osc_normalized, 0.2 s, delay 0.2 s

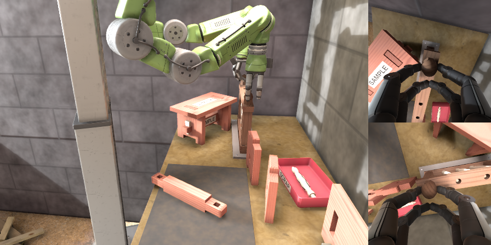R 437 -115 233, 0 0 -100, 51 86 0, 26, tips 18 -21 146, 18 21 147, -18 6 141, -18 -5 141. L 521 126 231, 0 0 -100, 98 -21 0, 26, tips 19 20 146, 18 -21 146, -18 -6 142, -18 5 142. Base. Camera -31 -977 534, 22 90 -39, 97 -25 -2

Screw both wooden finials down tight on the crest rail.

[-0.044, -0.013, -0.003, -0.002, -0.003, -0.693, 0.82, 0.000, 0.000, 0.000, 0.000, 0.000, 0.000, 0.000, 0.000, 0.000, 0.000, 0.000, 0.000, -0.027, 0.040, 0.000, -0.004, -0.002, -0.698, 0.82, 0.000, 0.000, 0.000, 0.006, 0.007, -0.003, 0.000, 0.000, 0.000, 0.000, 0.000, 0.000, 0.000, 0.000, 0.000]
